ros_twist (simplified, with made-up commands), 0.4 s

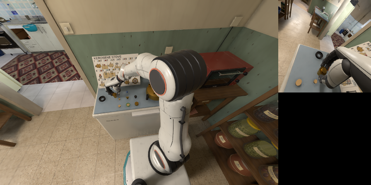R 546 284 88, 1 0 -100, 44 90 1, 30, tips 21 39 176, 34 91 178, 9 90 177, -15 61 80, -31 60 72. Base. Head -8 50. Camera 18 147 708, 64 -9 -77, -14 -99 0

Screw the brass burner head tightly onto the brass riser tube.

twist: {linear: {x: 0.007, y: -0.222, z: 0.093}, angular: {x: 0.00, y: 0.00, z: 0.34}}
gripper: {position: 0.015}
thumb: {thumb_x: 0.000, thumb_y: 0.000, thumb_z: 0.000}
index: {index_x: 0.000, index_y: 0.000, index_z: 0.000}
middle: {middle_x: 0.000, middle_y: 0.000, middle_z: 0.000}
ring: {ring_x: 0.000, ring_y: 0.000, ring_z: 0.000}
little: {little_x: 0.000, little_y: 0.000, little_z: 0.000}
cmd_vel: {linear: {x: 0.000, y: 0.000}, angular: {z: 0.000}}
head: {pan: 0.00, tilt: 0.00}
